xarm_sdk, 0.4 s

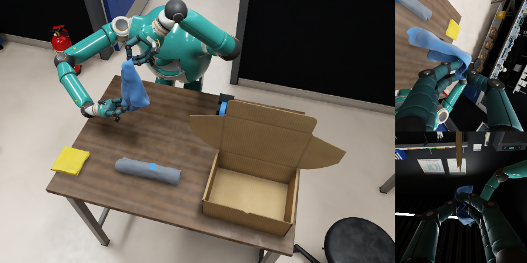R 577 -12 217, 10 88 46, -99 11 0, 0, tips 0 -6 146, 12 4 147, -12 5 148. L 542 34 447, 29 -64 -71, 31 -64 70, 0, tips 0 7 142, 12 -8 145, -12 -6 144. Base. Camera 1321 470 1184, -58 -15 -80, -25 97 1
right.set_servo_cartesian([576.9, -12.1, 216.8, 0.5, 62.5, 84.3])
right.set_gripper_position(0)
right.move_thumb(0.0, -6.4, 146.0)
right.move_index(11.5, 3.7, 146.6)
right.move_middle(-11.5, 4.8, 148.4)
left.set_servo_cartesian([542.5, 33.6, 446.8, 135.4, 0.5, 25.3])
left.set_gripper_position(0)
left.move_thumb(0.0, 6.7, 142.3)
left.move_index(11.5, -7.8, 145.0)
left.move_middle(-11.5, -5.8, 143.9)
base.move(0.0, 0.0, 0.0)

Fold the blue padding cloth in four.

right.set_servo_cartesian([572.9, -39.1, 230.2, 2.1, 74.1, 85.1])
right.move_thumb(0.0, 21.7, 128.4)
right.move_index(11.5, -16.7, 135.0)
right.move_middle(-11.5, -20.7, 133.7)
left.set_servo_cartesian([536.0, 45.1, 430.6, 135.7, 3.1, 27.8])
left.set_gripper_position(2)
left.move_thumb(0.0, -10.5, 132.4)
left.move_index(11.5, 7.9, 137.7)
left.move_middle(-11.5, 7.4, 138.0)
